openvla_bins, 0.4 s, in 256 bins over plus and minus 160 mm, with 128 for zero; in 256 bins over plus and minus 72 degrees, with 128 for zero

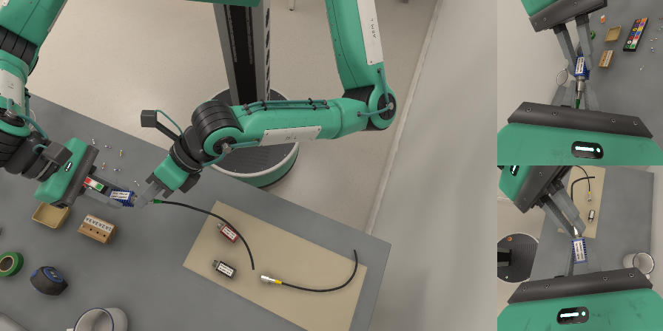R -254 59 562, 60 49 64, -13 84 -52, 24. L -201 62 561, -71 60 37, 12 -42 90, 17. Base. Camera 766, -7 -40 -91

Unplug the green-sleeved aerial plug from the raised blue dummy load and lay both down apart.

129 127 130 88 126 131 0 128 128 128 184 131 123 0 128 128 128
